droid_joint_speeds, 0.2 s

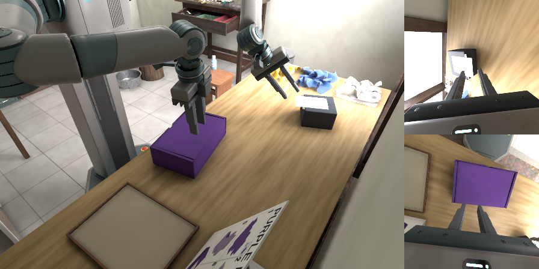R joints 89 38 -94 101 -88 80 59, 608 -157 161, -1 12 -99, -8 99 12, 35. L joints 97 29 -122 97 49 -68 19, 763 240 112, 58 27 -77, -71 -30 -64, 40. Torso joints 735. Base. Camera 950 -649 617, -43 64 -63, 85 53 -4

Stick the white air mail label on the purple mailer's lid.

[0.00, 0.00, 0.00, 0.00, 0.00, 0.00, 0.01, 0.72, 0.00, 0.02, -0.01, 0.00, -0.03, 0.04, -0.02, 0.69, 0.000, 0.000, 0.000, 0.00]
